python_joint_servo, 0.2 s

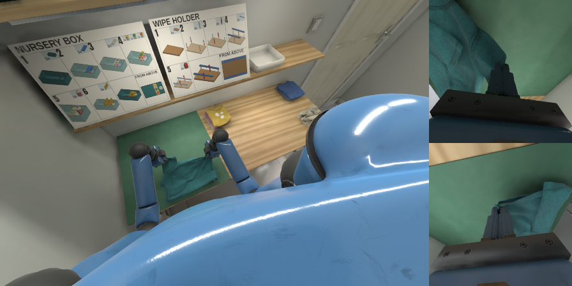R joints -3 -5 109 15 -96 -85, 429 -137 77, 12 27 -96, -99 1 -12, 4. L joints -10 5 105 10 -98 -78, 491 100 113, 17 -21 -96, 99 0 17, 4. Torso joints 767. Base. Camera 90 -27 856, 45 -20 -87, -41 -91 0
right.servo_j([-0.058, -0.085, 1.909, 0.268, -1.678, -1.476])
right.gripper.move(0.004)
left.servo_j([-0.181, 0.091, 1.833, 0.181, -1.715, -1.365])
left.gripper.move(0.004)
torso.move(0.767)
base.move(0.000, 0.000, 0.000)

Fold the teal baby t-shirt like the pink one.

right.servo_j([-0.050, -0.055, 1.864, 0.264, -1.640, -1.495])
right.gripper.move(0.006)
left.servo_j([-0.176, 0.130, 1.755, 0.172, -1.640, -1.385])
left.gripper.move(0.005)
